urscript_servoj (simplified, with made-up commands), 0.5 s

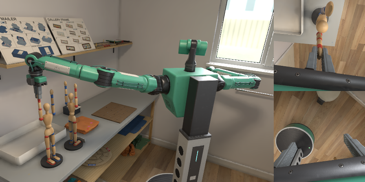R joints 23 86 -21 123 -92 94 -146, 419 -455 281, 0 0 -100, 0 -100 0, 110. L joints 55 118 -57 39 99 -103 -120, 25 964 472, 0 0 -100, -74 -68 1, 11. Torso joints 701. Base. Camera -1159 783 927, 89 -30 -34, -30 -95 6
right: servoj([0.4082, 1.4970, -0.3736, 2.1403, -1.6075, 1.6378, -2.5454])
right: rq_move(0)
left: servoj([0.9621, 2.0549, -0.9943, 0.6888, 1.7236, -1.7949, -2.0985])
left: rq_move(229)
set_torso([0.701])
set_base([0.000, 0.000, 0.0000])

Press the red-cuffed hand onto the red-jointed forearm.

right: servoj([0.4082, 1.4952, -0.3742, 2.1406, -1.6093, 1.6386, -2.5443])
left: servoj([0.9619, 2.0506, -0.9952, 0.6820, 1.7218, -1.7952, -2.1021])
left: rq_move(195)
set_base([0.000, 0.000, -0.0001])
